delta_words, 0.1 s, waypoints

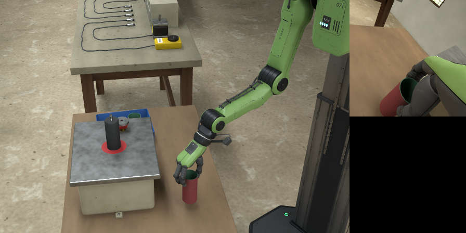R 50 1039 1198, 0 100 0, -82 0 -58, 46, tips 15 17 124, 24 78 125, 7 78 125, -10 41 61. Base. Camera 1170, 0 55 84, 100 0 0

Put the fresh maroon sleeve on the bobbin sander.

R left 1 up 34 near 2 tipaway 0 close 14t501519496i499489499m499490498r500500498 B500500500
